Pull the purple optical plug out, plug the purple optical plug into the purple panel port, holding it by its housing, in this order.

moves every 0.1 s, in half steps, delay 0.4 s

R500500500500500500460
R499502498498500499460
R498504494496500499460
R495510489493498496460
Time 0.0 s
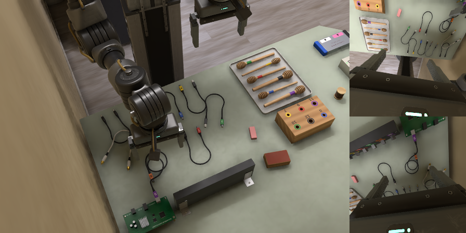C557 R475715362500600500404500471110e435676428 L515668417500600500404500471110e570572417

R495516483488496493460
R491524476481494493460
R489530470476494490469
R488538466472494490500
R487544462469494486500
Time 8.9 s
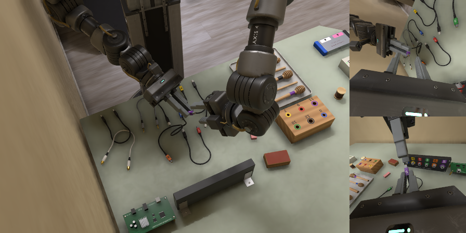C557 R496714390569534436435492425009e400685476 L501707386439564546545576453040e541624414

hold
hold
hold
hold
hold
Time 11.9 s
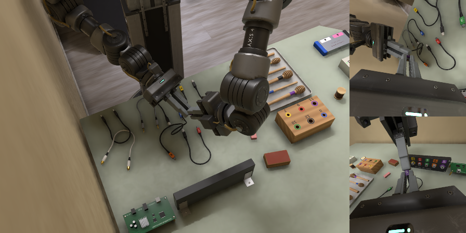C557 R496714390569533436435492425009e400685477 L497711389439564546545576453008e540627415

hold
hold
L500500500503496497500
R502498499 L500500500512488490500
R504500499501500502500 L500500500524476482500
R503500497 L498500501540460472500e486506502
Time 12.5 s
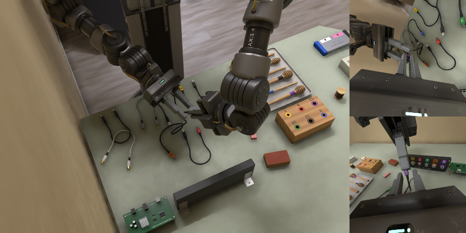C557 R496714390569533436435492425027e400685476 L497711390439564546544577453008e540627415

L498500501551448462500e494502500
L500500500558440456500e504498499
L500500500563434452500e506498498
L500500500565432452500e502500499
L500498500563434452500e498500501
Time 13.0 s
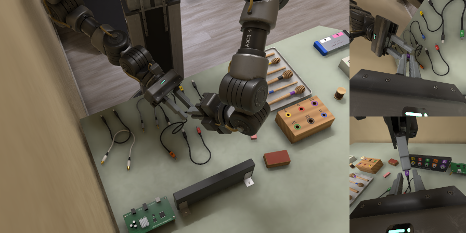C557 R496714390569534436435492425027e401686476 L497711390439564547564575482008e538628416

L501500502565434452500e498500501
L500500500565434452500e498500501
L500500500565434452500e498500501
L500500500561436453500e498500501
L500498500556442456500e498500501
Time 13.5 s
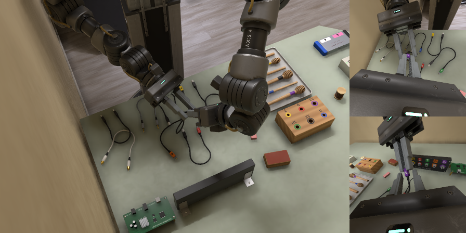C557 R496714390569534436435492425027e401686476 L497711389439564546575530559008e538628416

L501500502546452465500e502500499
L500500500532466476500
L500500500519480486500
hold
hold
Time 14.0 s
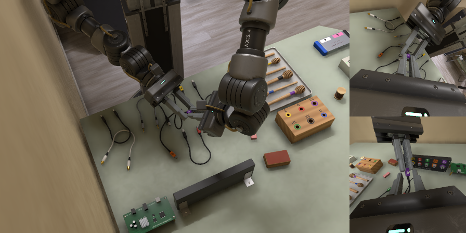C557 R496714390569534436435492425027e401686476 L497711390439564547534468588008e538628416

hold
hold
hold
hold
hold
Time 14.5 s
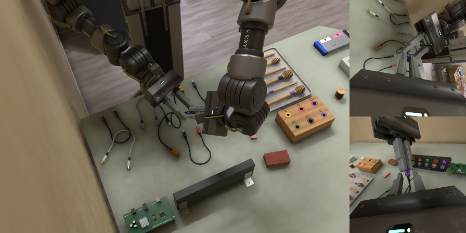C557 R496714390569534436435492425027e401686476 L497711390439564547515451586008e537628416

hold
hold
hold
hold
hold
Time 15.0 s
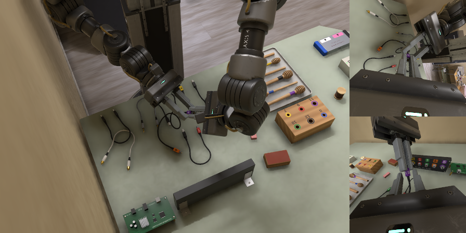C557 R496714390569534436435492425027e401686476 L497711390439564547515451586008e537628416

hold
hold
hold
hold
R500498500
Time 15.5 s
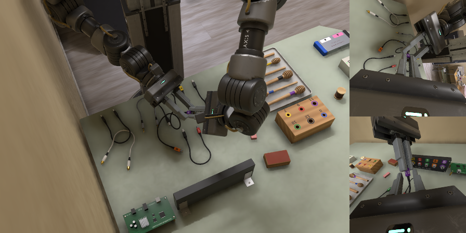C557 R496714390569534436435492425027e401686476 L497711390439564547515452586008e537628416

R498498501500500500474
R498498501
hold
hold
hold
